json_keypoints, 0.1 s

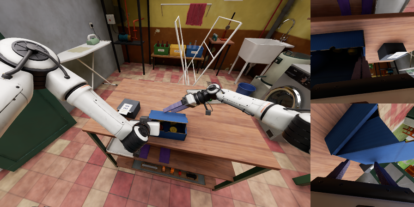R 588 -32 903, 1 78 -63, -56 52 64, 91. L 504 76 911, 78 -4 -62, 2 100 -4, 2. Base. Head 6 43. Camera 152 9 1365, 73 8 -68, 11 -99 0
{"right": {"points": [587.2, -125.8, 977.6, 619.7, -61.2, 866.9, 556.8, -3.3, 938.2]}, "left": {"points": [409.9, 80.5, 985.2, 504.2, 86.7, 910.5, 503.9, 64.7, 911.5]}, "base": [0.0, 0.0, 0.000], "head": [0.106, 0.751]}

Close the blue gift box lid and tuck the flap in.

{"right": {"points": [586.5, -125.3, 977.2, 618.4, -60.9, 866.2, 555.8, -2.9, 937.5]}, "left": {"points": [410.0, 80.5, 984.5, 505.1, 97.8, 910.1, 504.4, 53.8, 912.0]}, "base": [0.1, 0.1, 0.000], "head": [0.104, 0.751]}
